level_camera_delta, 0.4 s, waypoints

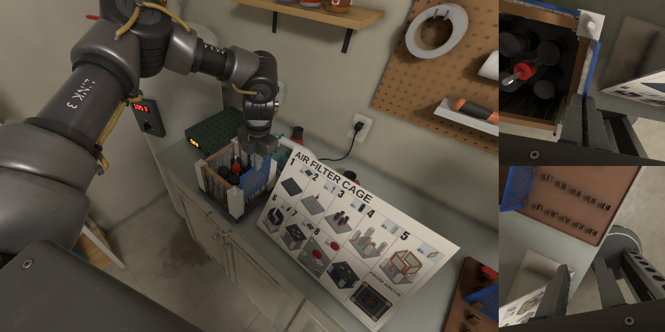R 476 392 20, 0 100 0, -9 0 -100, 30. L 22 502 491, 0 100 0, 72 0 -69, 3. Base. Head 25 46. Camera 1590, 0 72 70, 100 0 0

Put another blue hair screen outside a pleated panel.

R500501500 L500540500500499500497 B500500500 E500500
